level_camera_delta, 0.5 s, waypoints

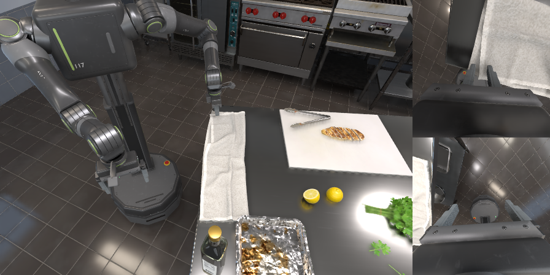R -260 640 394, 0 100 0, -94 0 -35, 110. L 45 799 926, 10 99 3, 10 3 -100, 27. Camera 834, -1 73 68, 100 1 0

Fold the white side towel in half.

R500500500500500500500 L499516498500500499500
